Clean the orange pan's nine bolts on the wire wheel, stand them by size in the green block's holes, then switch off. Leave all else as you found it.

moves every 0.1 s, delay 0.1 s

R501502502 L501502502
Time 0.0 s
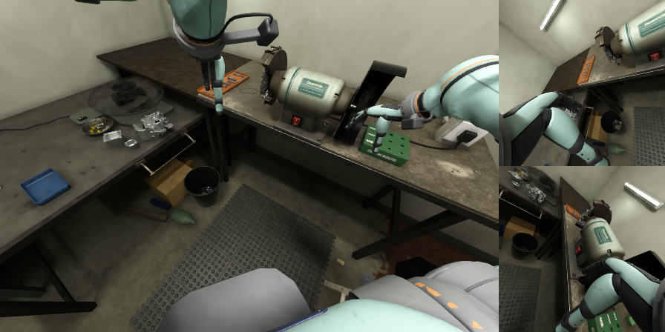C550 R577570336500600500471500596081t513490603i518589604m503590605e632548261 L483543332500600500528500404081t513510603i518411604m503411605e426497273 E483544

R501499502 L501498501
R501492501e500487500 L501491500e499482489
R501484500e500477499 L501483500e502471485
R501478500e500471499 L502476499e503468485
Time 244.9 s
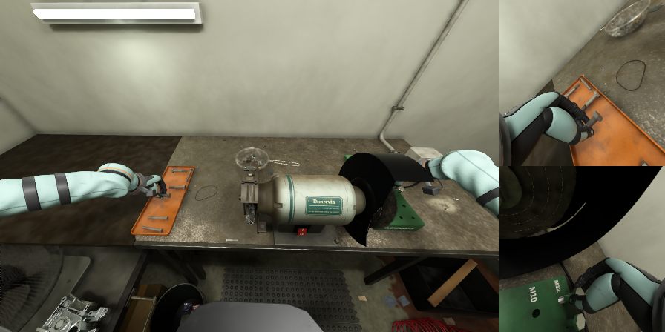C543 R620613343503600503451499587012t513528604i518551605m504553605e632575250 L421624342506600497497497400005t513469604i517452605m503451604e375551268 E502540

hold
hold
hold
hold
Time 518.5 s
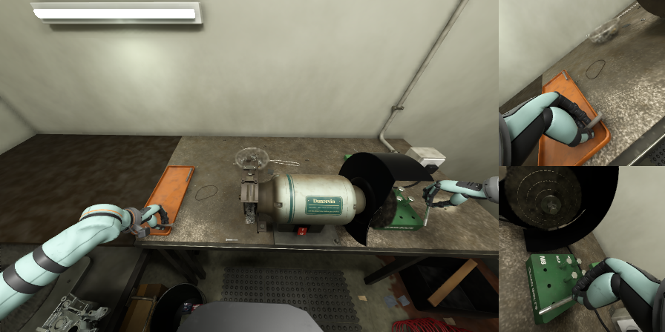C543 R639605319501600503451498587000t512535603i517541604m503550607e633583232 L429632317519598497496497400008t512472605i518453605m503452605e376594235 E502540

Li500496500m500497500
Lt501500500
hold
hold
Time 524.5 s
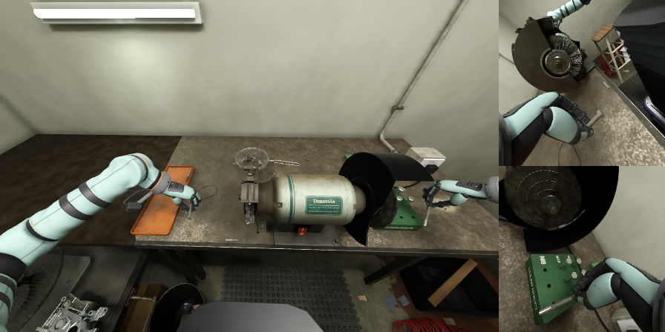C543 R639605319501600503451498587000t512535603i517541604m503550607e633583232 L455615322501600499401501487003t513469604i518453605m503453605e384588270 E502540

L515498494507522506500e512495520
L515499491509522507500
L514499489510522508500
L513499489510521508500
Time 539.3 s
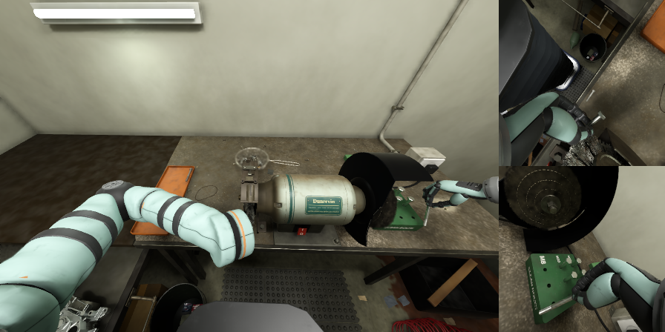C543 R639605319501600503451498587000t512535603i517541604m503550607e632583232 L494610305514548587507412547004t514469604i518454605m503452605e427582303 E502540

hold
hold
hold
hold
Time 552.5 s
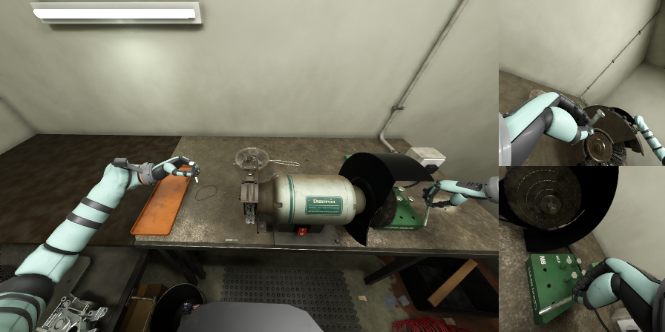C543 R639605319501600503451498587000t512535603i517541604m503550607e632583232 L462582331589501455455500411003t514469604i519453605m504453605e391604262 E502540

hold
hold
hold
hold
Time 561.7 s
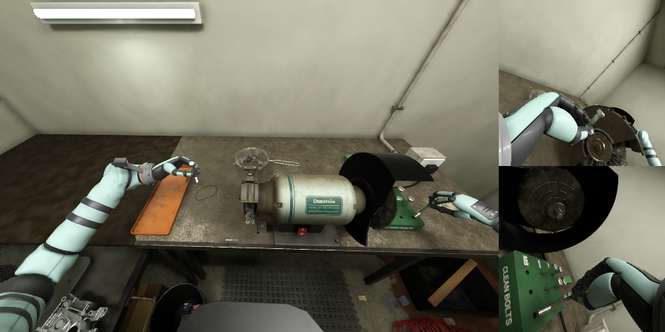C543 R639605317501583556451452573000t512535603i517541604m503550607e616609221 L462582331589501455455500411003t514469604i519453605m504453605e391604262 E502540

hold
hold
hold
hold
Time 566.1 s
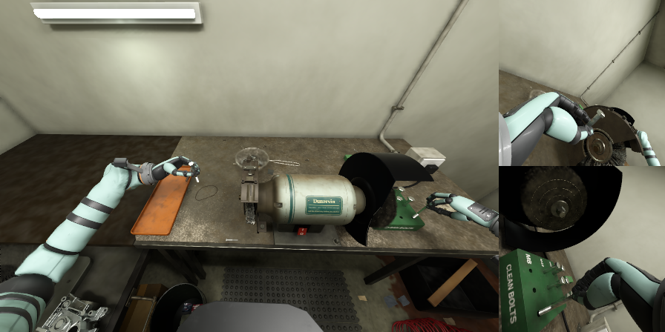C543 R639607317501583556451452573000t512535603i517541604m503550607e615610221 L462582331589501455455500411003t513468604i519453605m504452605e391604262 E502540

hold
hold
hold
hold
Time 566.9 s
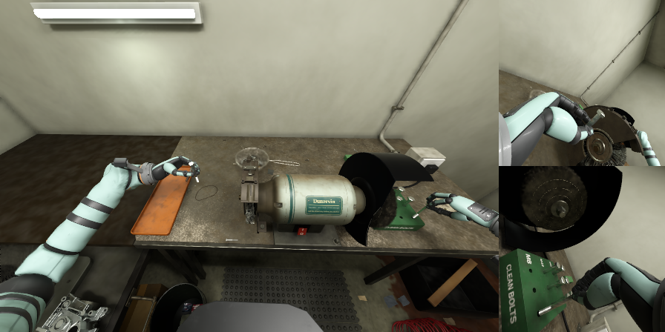C543 R639607317501583556451452573000t512535603i517541604m503550607e615610221 L462582331589501455455500411003t513468604i519453605m504452605e391604262 E502540

hold
hold
hold
hold
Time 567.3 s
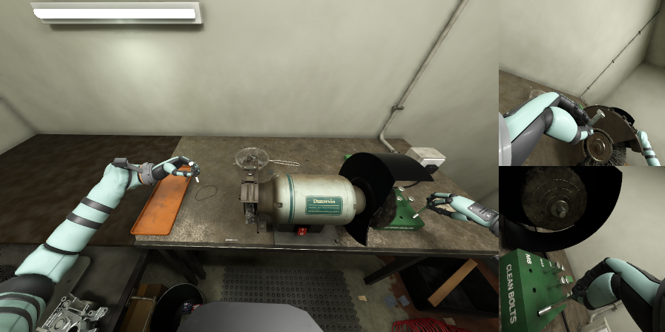C543 R639607317501583556451452573000t512535603i517541604m503550607e615610221 L462582331589501455455500411003t513468604i519453605m504452605e391604262 E502540

Lt503488496
hold
hold
hold
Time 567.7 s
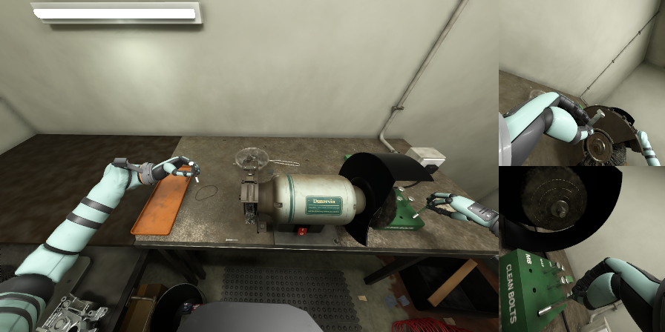C543 R639607317501583556451452573000t512535603i517541604m503550607e615610221 L462582331589501455455500411003t514468604i519453605m504452605e391604262 E502540

hold
hold
hold
hold
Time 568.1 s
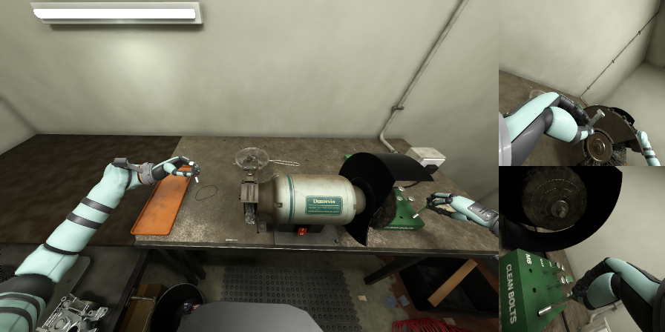C543 R639607317501583556451452573000t512535603i517541604m503550607e615610221 L462582331589501455455500411003t514468604i519453605m504452605e391604262 E502540

hold
hold
hold
hold
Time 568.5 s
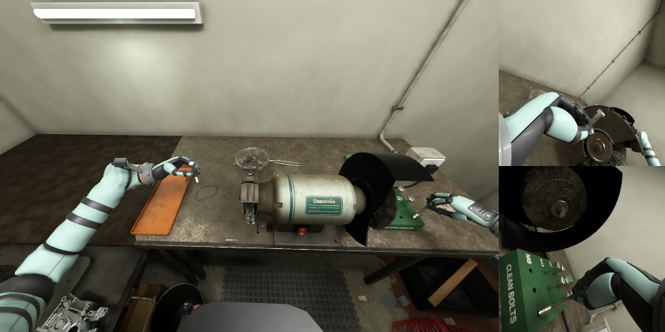C543 R639607317501583556451452573000t512535603i517541604m503550607e615610221 L462582331589501455455500411003t514468604i519453605m504452605e391604262 E502540

hold
hold
hold
hold
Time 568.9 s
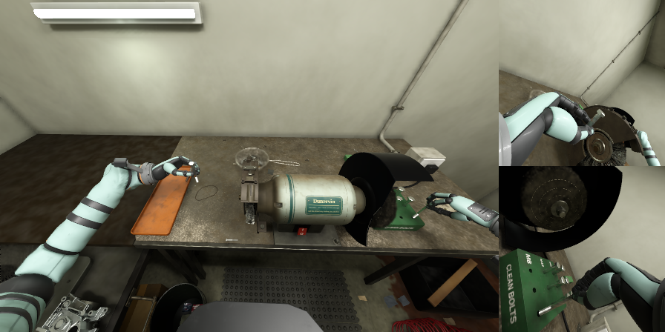C543 R639607317501583556451452573000t512535603i517541604m503550607e615610221 L462582331589501455455500411003t514468604i519453605m504452605e391604262 E502540

hold
hold
R500502500
R500504500
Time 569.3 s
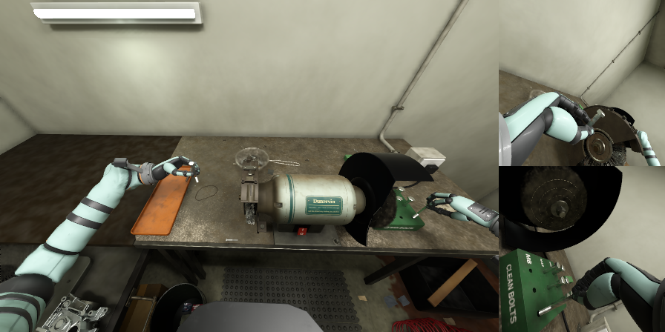C543 R639607317501583556451452573000t512535603i517541604m503550607e615610221 L462582331589501455455500411003t514468604i519453605m504452605e391604262 E502540

R501505499
R501506499 Lt501487495m500504498
hold
hold
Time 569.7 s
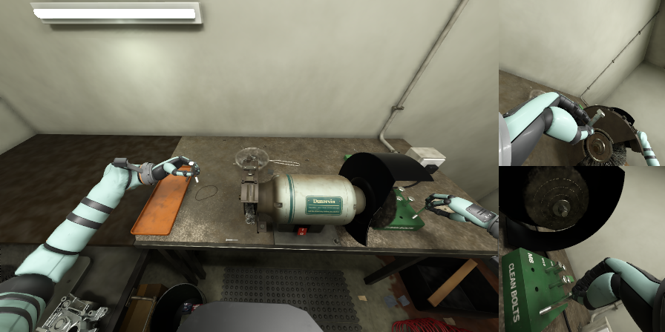C543 R639609317501583556451452573000t512535603i517541604m503550607e614610221 L462582331589501455455500411003t514468604i519453605m504452605e391604262 E502540

hold
hold
hold
hold
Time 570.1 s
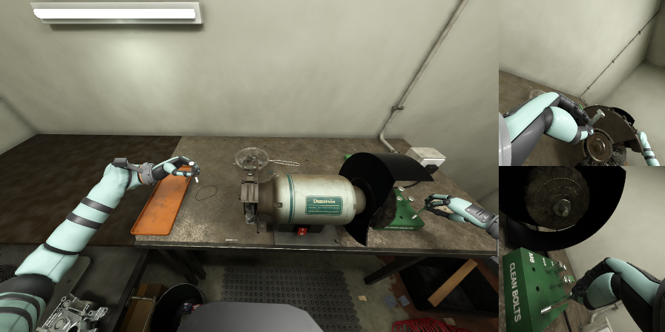C543 R639609317501583556451452573000t512535603i517541604m503550607e614611221 L462582331589501455455500411003t514468604i519453605m503452605e391604262 E502540

hold
hold
hold
hold
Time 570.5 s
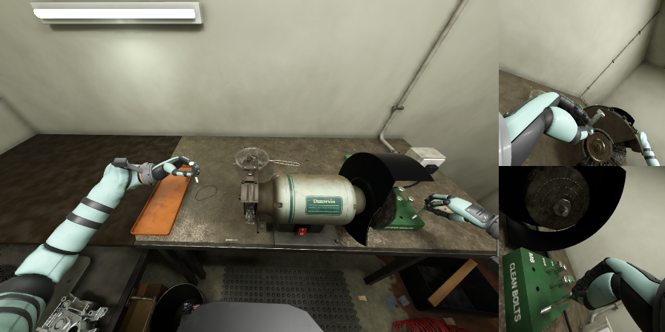C543 R639609317501583556451452573000t512535603i517541604m503550607e614611221 L462582331589501455455500411003t514468604i519453605m503452605e391604262 E502540

hold
hold
hold
hold
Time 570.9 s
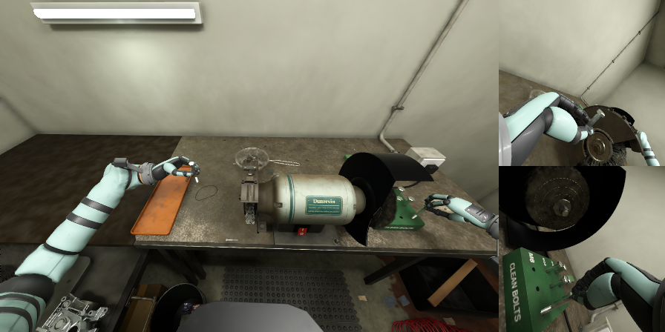C543 R639609317501583556451452573000t512535603i517541604m503550607e614611221 L462582331589501455455500411003t514468604i519453605m503452605e391604262 E502540

hold
hold
hold
hold
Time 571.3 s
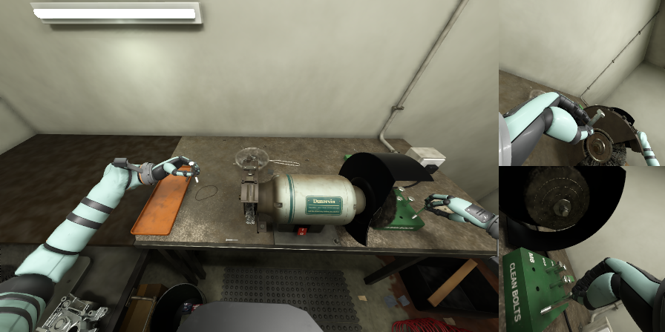C543 R639609317501583556451452573000t512535603i517541604m503550607e614611221 L462582331589501455455500411003t514468604i519453605m503452605e391604262 E502540

hold
hold
hold
hold
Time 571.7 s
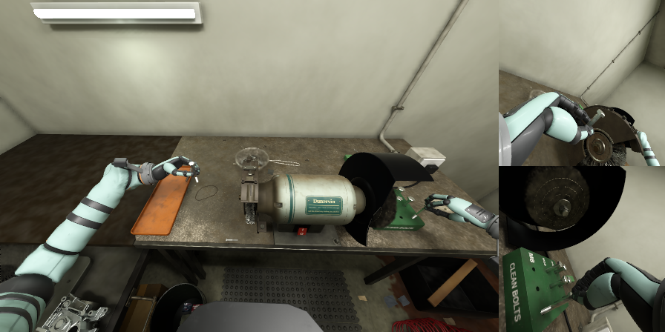C543 R639609317501583556451452573000t512535603i517541604m503550607e614611221 L462582331589501455455500411003t514468604i519453605m503452605e391604262 E502540

hold
hold
hold
hold
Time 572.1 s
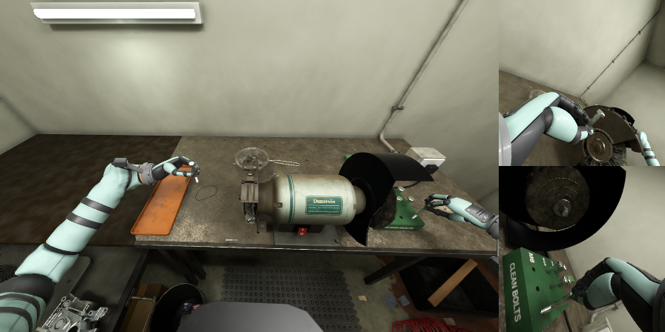C543 R639609317501583556451452573000t512535603i517541604m503550607e614611221 L462582331589501455455500411003t514468604i519453605m503452605e391604262 E502540

R501504500
R501507500
R501510499
R501511499
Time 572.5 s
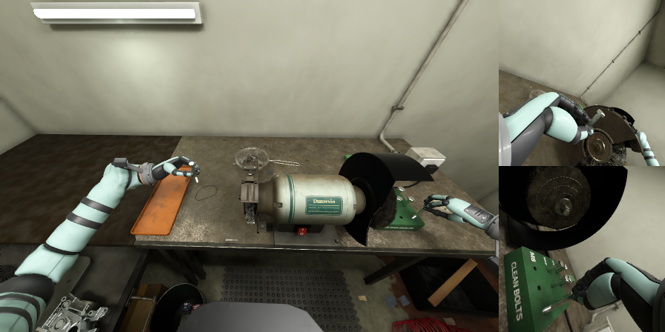C543 R639610317501583556451452573000t512535603i517541604m503550607e614611221 L462582331589501455455500411003t514468604i519453605m503452605e391604262 E502540

R501509500
R501507500
hold
hold
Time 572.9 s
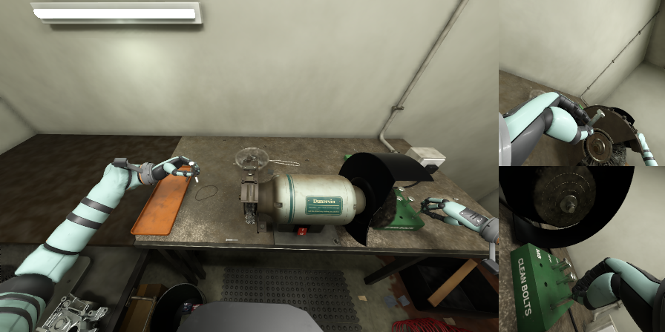C543 R639614317501583556451452573000t512535603i517541604m503550607e613612221 L462582331589501455455500411003t514468604i519453605m503452605e391604262 E502540

hold
hold
hold
hold
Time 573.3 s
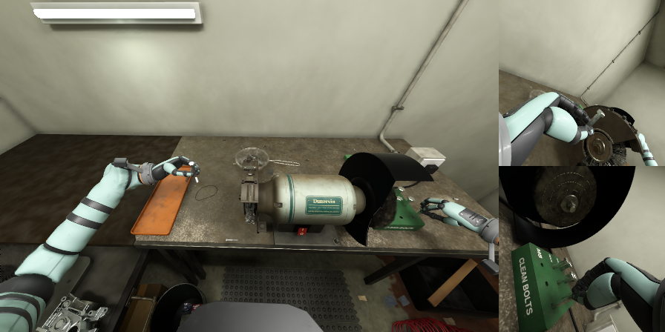C543 R639614317501583556451452573000t512535603i517541604m503550607e613612221 L462582331589501455455500411003t514468604i519453605m503452605e391604262 E502540

hold
hold
hold
hold
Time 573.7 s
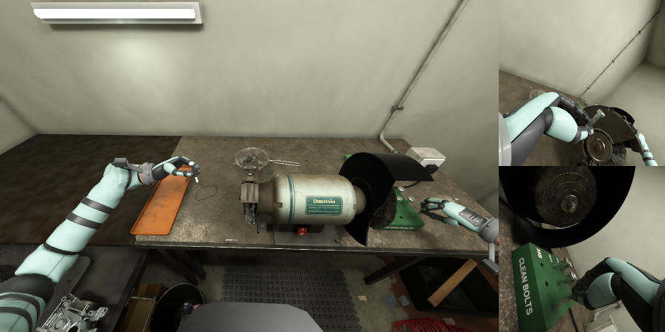C543 R639614317501583556451452573000t512535603i517541604m503550607e613612221 L462582331589501455455500411003t514468604i519453605m503452605e391604262 E502540

hold
hold
hold
hold
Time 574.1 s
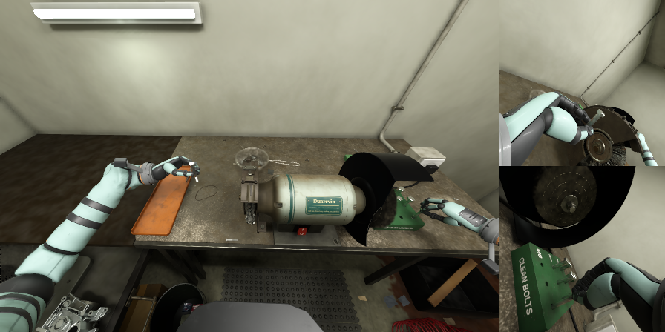C543 R639614317501583556451452573000t512535603i517541604m503550607e613612221 L462582331589501455455500411003t514468604i519453605m503452605e391604262 E502540

hold
hold
hold
hold
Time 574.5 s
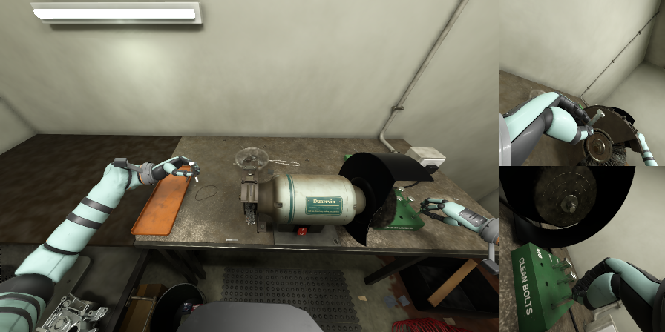C543 R639614317501583556451452573000t512535603i517541604m503550607e613612221 L462582331589501455455500411003t514468604i519453605m503452605e391604262 E502540

hold
hold
hold
Rt502509497i500496498m500494497
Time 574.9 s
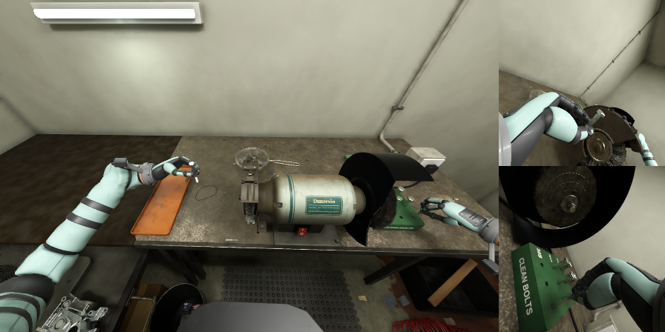C543 R639614317501583556451452573000t512535603i517541604m503550607e613612221 L462582331589501455455500411003t514468604i519453605m503452605e391604262 E502540

Rt502503499i500502500m500498498
Rt501492501i500512501m500505499
Rt501485501i501517501m500509499
Rt500484502i500515501m500509500
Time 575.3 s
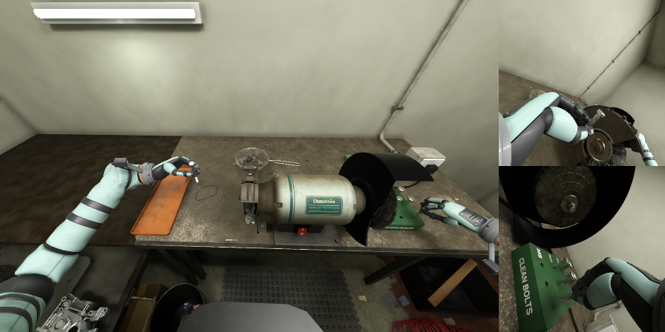C543 R639614317501583556451452573001t512534603i518545605m503551606e613612221 L462582331589501455455500411003t514468604i519453605m503452605e391604262 E502540

Rt500489501m500506500
Rt500495500 Lt501488496
hold
hold
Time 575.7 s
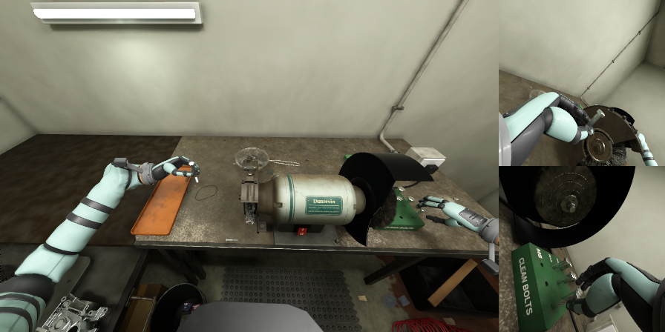C543 R639614317501583556451452573027t513520605i518559606m503559605e613612221 L462582331589501455455500411003t514468604i519453605m503452605e391604262 E502540

hold
hold
hold
hold
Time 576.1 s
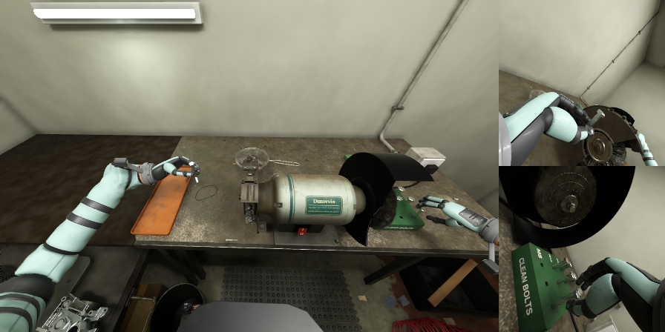C543 R639614317501583556451452573028t513519604i518559606m503560605e613612221 L462582331589501455455500411003t513469604i519453605m503452605e391604262 E502540

R500498500
R500492500
R500484500
R500477501
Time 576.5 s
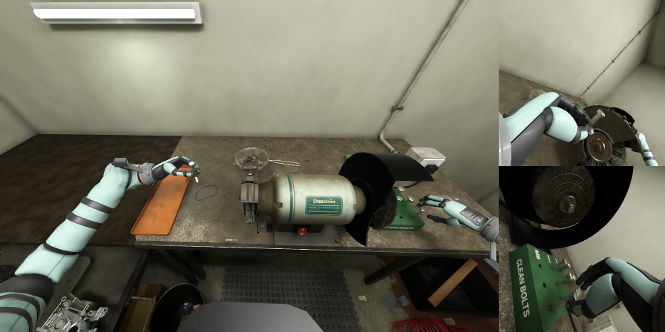C543 R639612317501583556451452573028t513519604i518559606m503560605e613612221 L462582331589501455455500411003t513469604i519453605m503452605e391604262 E502540

R498468505
R496459509e520478510
R493453514499500500500
R489450519496500500500
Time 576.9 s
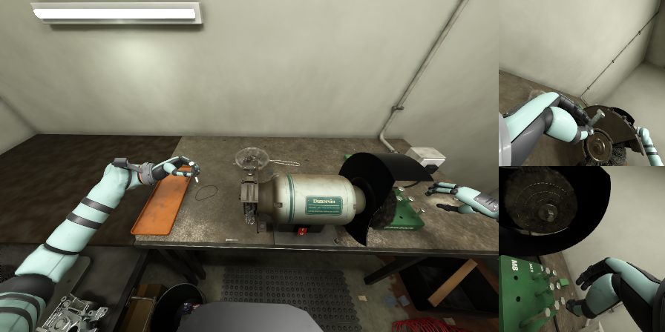C543 R638597320501583556451452573028t513519604i518559606m503560605e619605223 L462582331589501455455500411003t513469604i519453605m503452605e391604262 E502540

R484451525491500500500
R480454530486501501500
R476457534481501501500
R474459535478501501500e513418550
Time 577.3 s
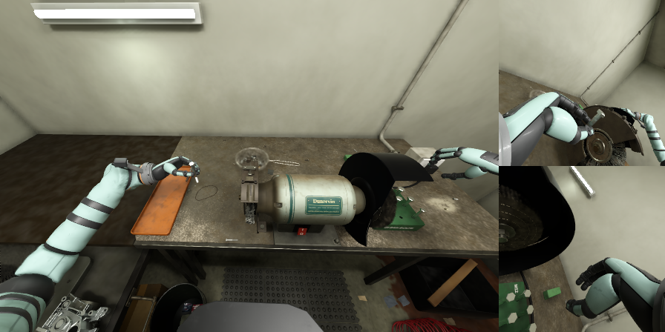C543 R631576330501590544452462579028t513519604i518559606m503560605e632585233 L462583331590501455455500410003t513469604i519453605m503452605e391604262 E502540

R475461532479502501500e498432556
R475464528481503501500
R468468520484503501500
R459475511488504501500
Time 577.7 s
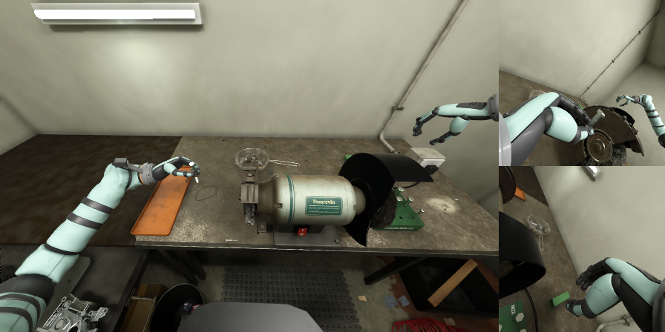C543 R619559344501599512455489588028t513519604i518559606m503560605e632557256 L462583331589501455455500410003t513469604i519453605m503452605e391604261 E502540

R451482500494504500500
R445488490498505500500
R442492485500505501500
R441493484500505501500
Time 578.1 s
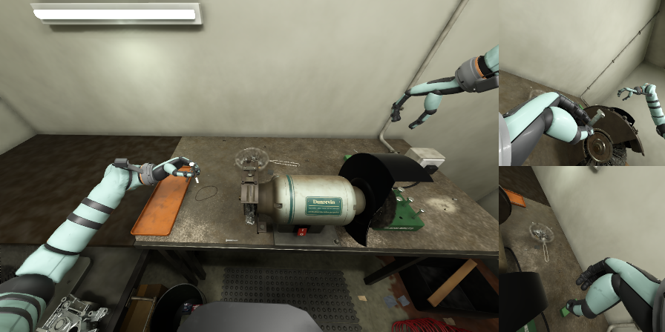C543 R599551345501600500461501592028t513519604i518559606m503560605e628548265 L462583331589501455455499411003t513469604i519453605m503452605e391604261 E502540

R441493484500505501500
R441493484500505501500e486486520
R445494484500505501500
R452495486500504501500
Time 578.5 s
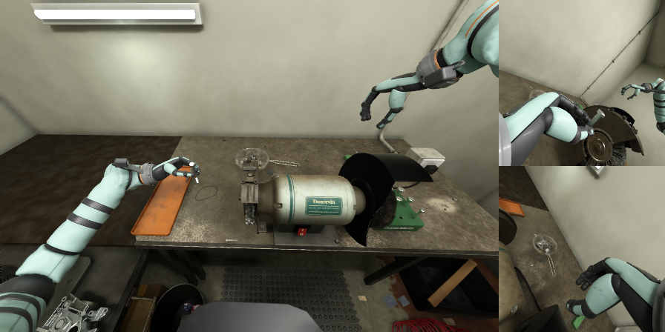C543 R573547338501600500469500595028t513519604i518559606m503560605e625543271 L462583331589501455455500411003t513469604i519453605m503452605e391604262 E502540

R465496490500503501500
R479498493
R490500496
hold
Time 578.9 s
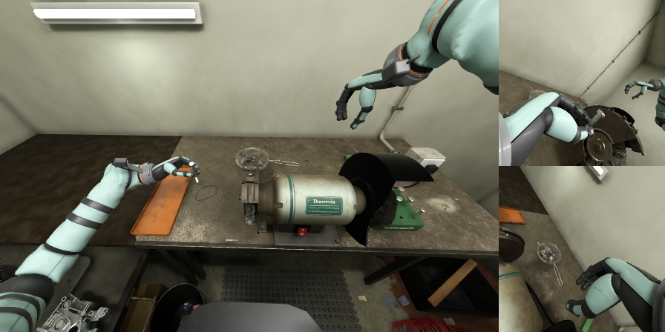C543 R557544334501600500474500596028t513519604i518559606m503560605e619538277 L462583331589501455455500411003t513469604i519453605m503452605e391604262 E502540

hold
hold
hold
hold
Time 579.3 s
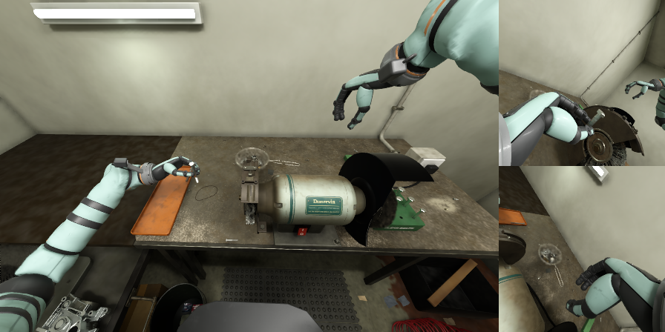C543 R556544334500600500474500596028t513519604i518559606m503560605e619537278 L462583331589501455455500411003t513469604i519453605m503452605e391604261 E502540

R501501498
hold
hold
hold
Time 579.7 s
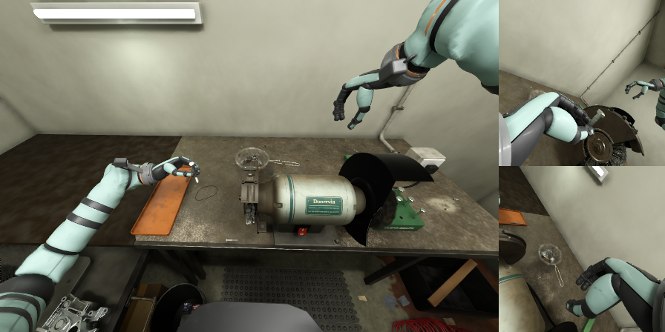C543 R556544334500600500473500596028t513519604i518559606m503560605e619537277 L462583331589501455455500411003t513469604i519453605m503452605e391604261 E502540

hold
hold
hold
hold
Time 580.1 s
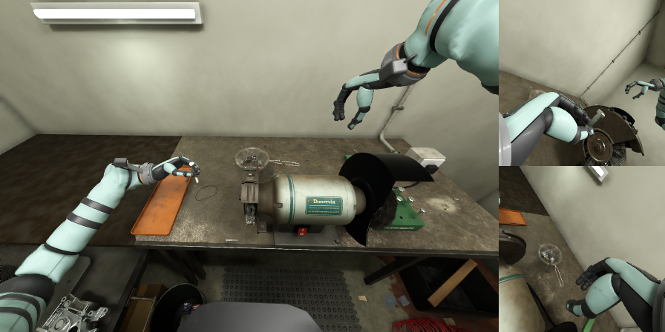C543 R556544334500600500473500596028t513519604i518559606m503560605e619537277 L462583331589501455455500411003t513469604i519453605m503452605e391604261 E502540

hold
hold
hold
R495502498
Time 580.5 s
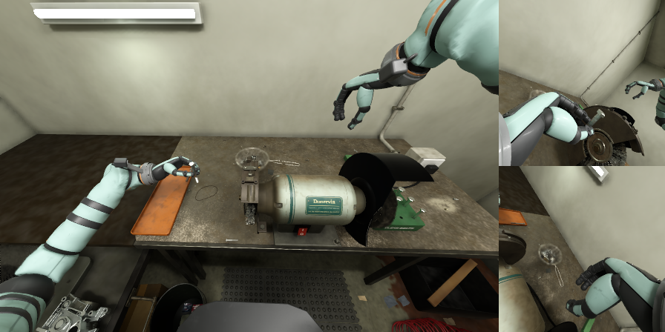C543 R556544334500600500473500596028t513519604i518559606m503560605e619537277 L462583331589501455455500411003t513469604i519453605m503452605e391604261 E502540

R486502498501499500500
R473501499501498500500
R461501499500497500500
R451502499500496500500e468491528
